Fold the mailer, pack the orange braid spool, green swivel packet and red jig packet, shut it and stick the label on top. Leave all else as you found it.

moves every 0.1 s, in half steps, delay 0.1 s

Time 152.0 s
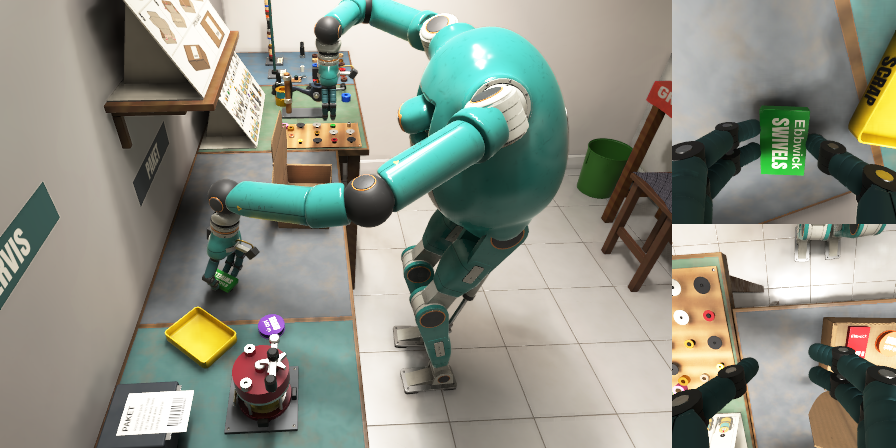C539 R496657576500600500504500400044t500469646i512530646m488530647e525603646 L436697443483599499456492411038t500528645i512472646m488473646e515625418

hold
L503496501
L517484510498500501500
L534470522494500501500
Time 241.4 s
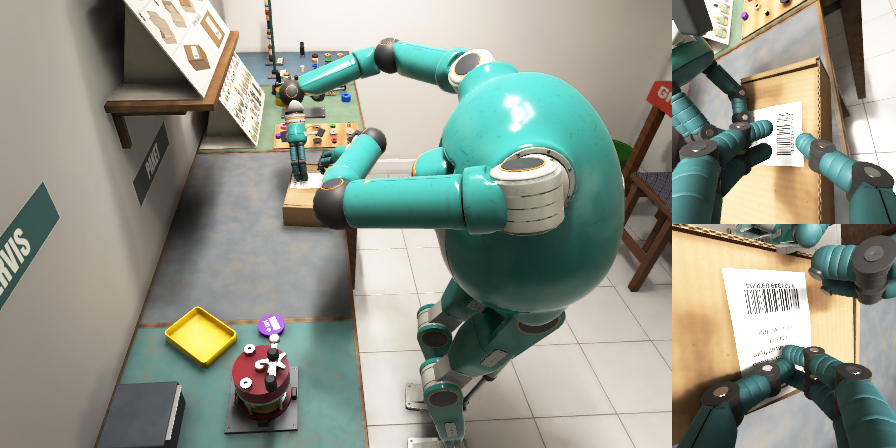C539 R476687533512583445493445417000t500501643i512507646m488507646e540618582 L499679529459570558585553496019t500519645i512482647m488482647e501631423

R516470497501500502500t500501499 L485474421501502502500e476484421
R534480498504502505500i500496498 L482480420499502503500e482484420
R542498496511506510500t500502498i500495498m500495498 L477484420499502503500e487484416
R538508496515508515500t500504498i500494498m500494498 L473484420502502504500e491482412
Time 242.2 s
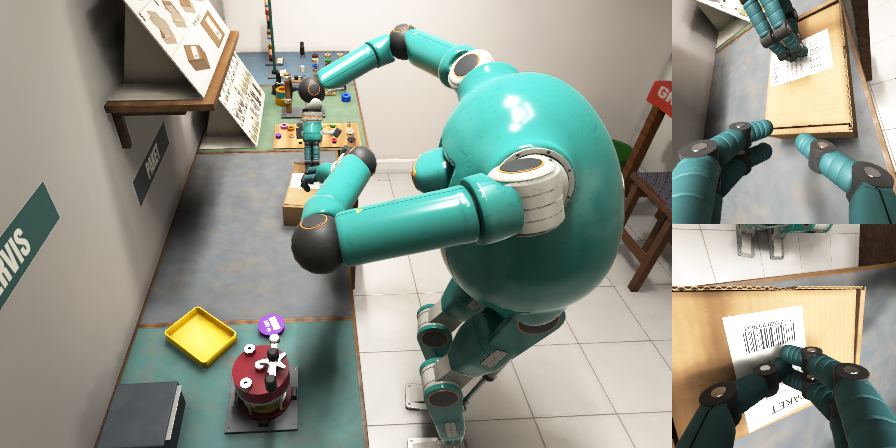C539 R485687532503588453493453412000t500498644i512504646m488504646e549612588 L487671492458568561582556494019t500519645i512482647m488482647e495622380

R500514500i500501500 L474496448e513484441
R503510501t500506497i500493497m500492497 L490500483e504494480
R503496501t500510495i500490495m500490495 L498504501500500500500e499500498
R504480500i500489495m500489495
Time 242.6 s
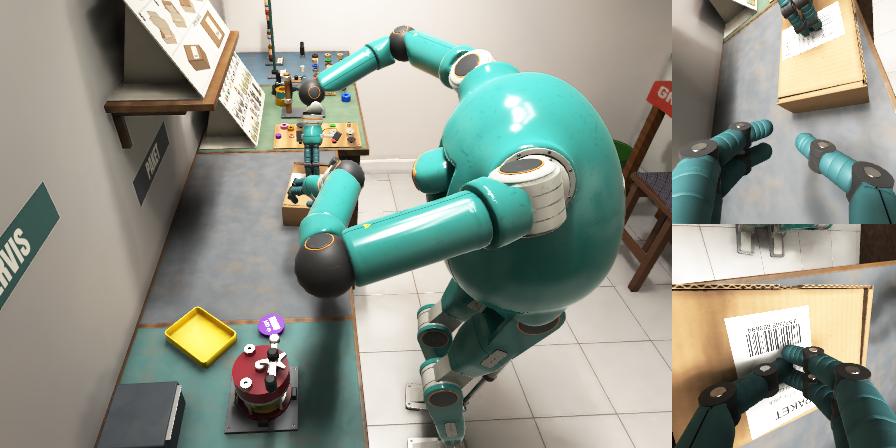C539 R485688532502588452493453412000t500499643i512506646m488505646e549612588 L483670483458567561582557493019t500519645i512482647m488482647e497620373

R518474496t500511494m500489495
R536480497t500512494i500489495m500489495
R542496496t500512493m500489495
R536508497t500513492i500488494m500488494
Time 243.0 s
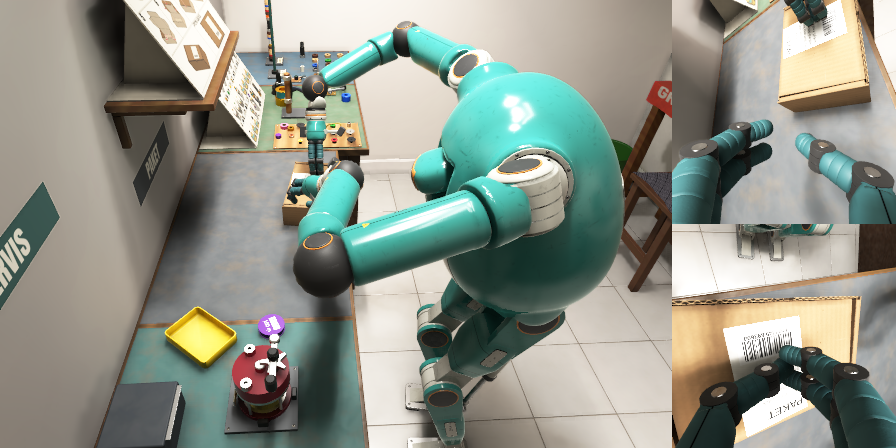C539 R489684532503588453493453412000t500500643i512504645m488504646e553609590 L482670483458567561582557493019t500519645i512482647m488482647e497620373

R522518499
R509520500t500514492m500487494
R502522499t500514491i500487493m500486493 L500500500
R500524500t500509495i500492496m500491496
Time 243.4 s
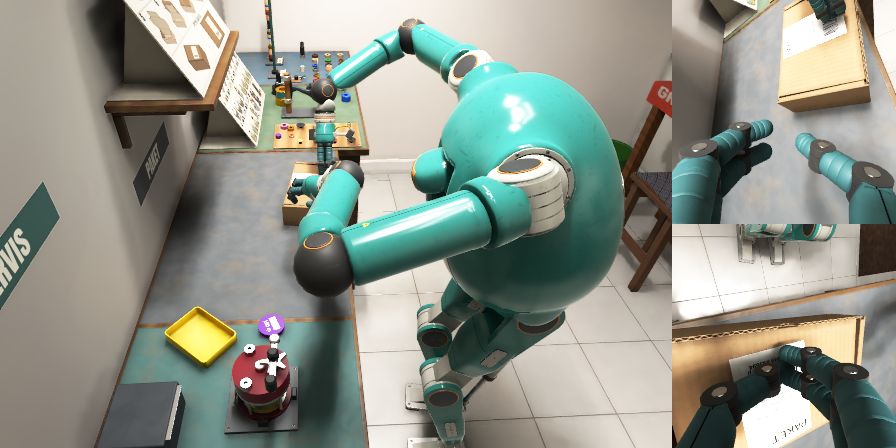C539 R494687532503588453493453412000t500500643i512504645m488504646e556608591 L482670483458567561582557493019t500519645i512482647m488482647e497620373

R500516500t500502498i500497498m500497498
Rt500496501i500502501m500501501
Rm500501501
Rt500505498i500494498m500495499
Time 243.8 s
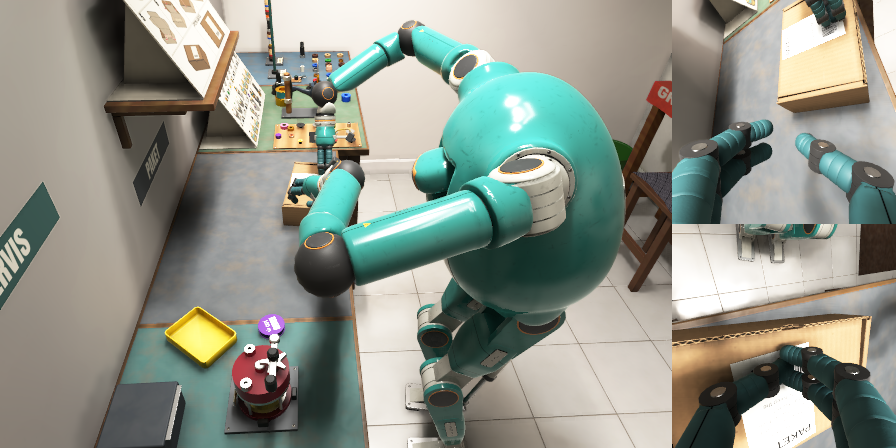C539 R494688532502588452493453412000t500500642i512505646m488504645e556609591 L483670483458567561582557493019t500519645i512482647m488482647e497620373

R502510499t500508496i500491496m500492497 Lt500504500i500496499m500496500
R502498499t500498500i500501499m500501500 L498496501t500512500i500488499m500488500
R500482500t500482503i500514501m500520503 L498494501t500520500i500480500m500480500
R499466498t500463503i500528501m500527502e500478500 L498492501
R499460498t500467503i500525501m500531501 L500494500
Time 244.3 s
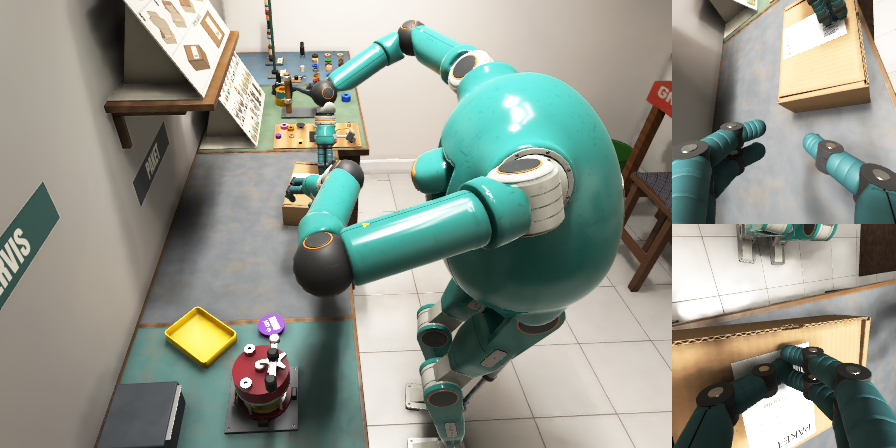C539 R494687532503588453493453412000t500496643i512507646m488507646e556609591 L482670483458567561582557493039t500529646i512473646m488472647e497620373

R501460502t500476500i500523500 L502494499m500496500
R501460506 L500494500
R503460516 L500494500
R506458528m500501500 L500496500
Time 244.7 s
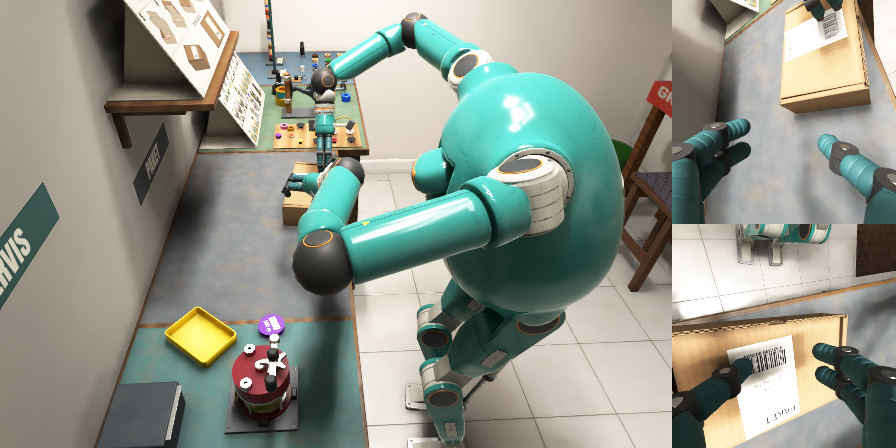C539 R494678532503588453493453412056t500462645i512535647m488537647e557604591 L482668483458567561582557493059t500539645i512462647m488462647e497619373

R509456544
R512456556
R516456565
R517456573
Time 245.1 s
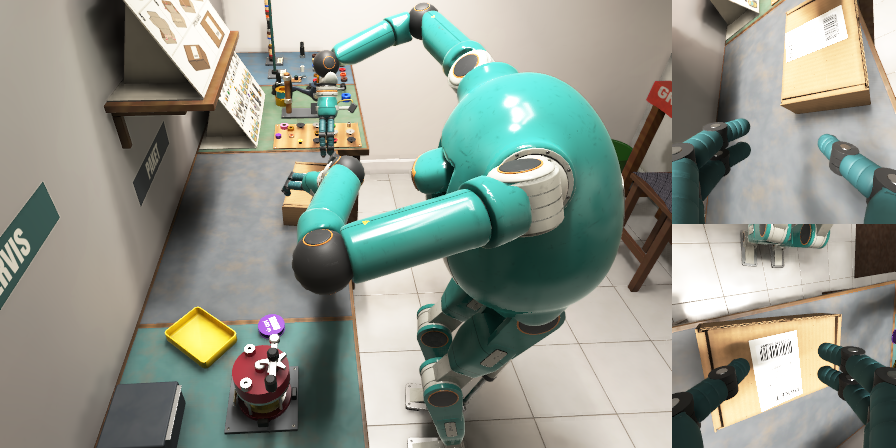C539 R496669541503588453493453412060t500461645i512538646m488538647e563597592 L482668483458567561582557493060t500539645i512462647m488462647e497618373

R519454581
R519454581
R512472552
R504492518
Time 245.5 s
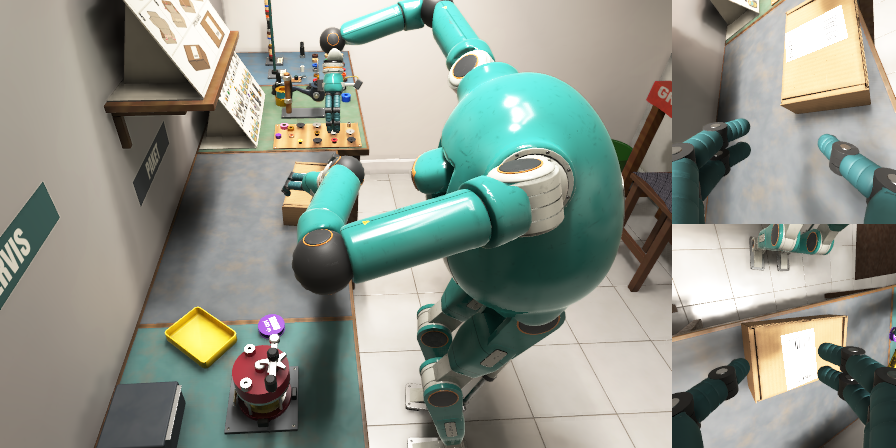C539 R500659558502588452493452412060t500461645i512538646m488538647e572590593 L482668483458567561582557493060t500539645i512462647m488462647e497618373

R498500501
R497500499502500499500
hold
hold
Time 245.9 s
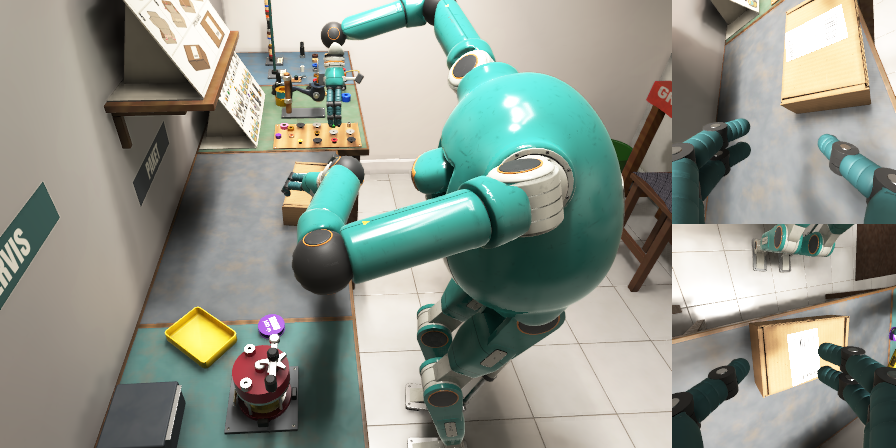C539 R500657560503588453493453412060t500461645i512538646m488538647e572589593 L482668483458567561582557493060t500539645i512462647m488462647e497618373

hold
hold
hold
hold
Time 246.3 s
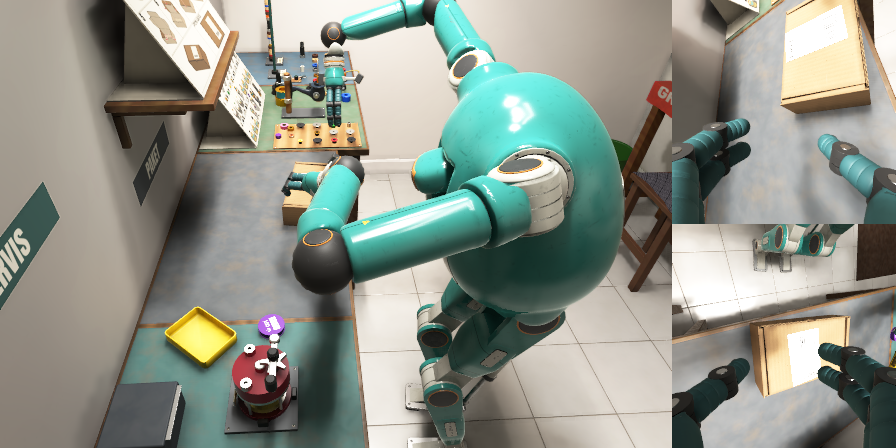C539 R500657560503588453493453412060t500461645i512538646m488538647e572589593 L482668483458567561582557493060t500539645i512462647m488462647e497618373

hold
hold
hold
hold
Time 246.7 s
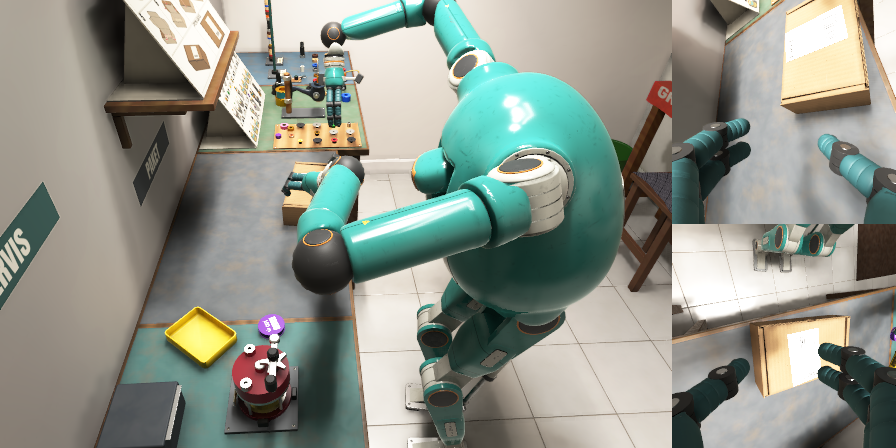C539 R500658560503588453493453412060t500461645i512538646m488538647e572589593 L482668483458567561582557493060t500539645i512462647m488462647e497618373

done
